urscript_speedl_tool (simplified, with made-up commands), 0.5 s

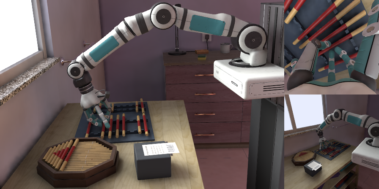R -194 541 1310, 34 94 2, -94 34 -5, 18, tips 0 -17 146, 113 -36 129, 10 14 147, -10 14 146, -113 -37 129. Base. Camera 588, -1 31 95, 100 4 0

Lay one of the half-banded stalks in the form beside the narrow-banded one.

speedl(in_tool([-0.001, 0.011, 0.030, 0.00, 0.00, 0.00]), a=5)
rq_move(227)
set_thumb([0.000, 0.000, 0.000])
set_index([0.000, 0.000, 0.000])
set_middle([0.000, 0.000, 0.000])
set_ring([0.000, 0.000, 0.000])
set_little([0.000, 0.000, 0.000])
set_base([0.000, 0.000, 0.000])
